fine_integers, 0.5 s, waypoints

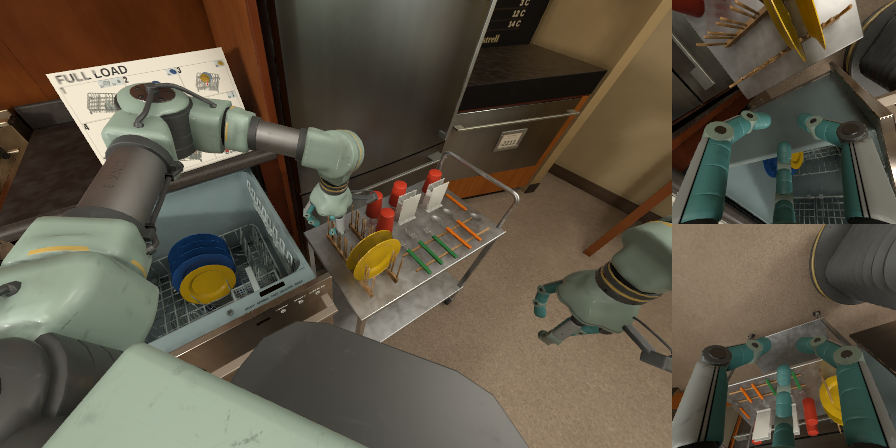R 402 -290 440, 0 0 -100, -1 100 0, 34, tips 0 -25 146, 22 12 146, -21 12 147. L 506 198 433, 13 16 -98, -62 -76 -21, 36, tips 0 26 146, 23 -13 147, -23 -13 147. Base. Head 20 48. Camera 100 26 918, 63 23 -74, 34 -94 0
40196,-28996,44024,-79,31399,48,3372,0,-2518,14644,2157,1242,14642,-2132,1209,14688,50574,19779,43250,-27686,9887,-1000,3583,0,2570,14649,2253,-1278,14658,-2277,-1285,14664,0,0,0,3494,8362

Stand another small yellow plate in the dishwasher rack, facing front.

40175,-29024,44027,-78,31395,49,3418,0,-2512,14647,2175,1272,14699,-2166,1218,14699,55688,5960,41403,-27702,9914,-1077,3533,0,2554,14643,2202,-1302,14651,-2292,-1283,14659,9,-8,2,3495,8361
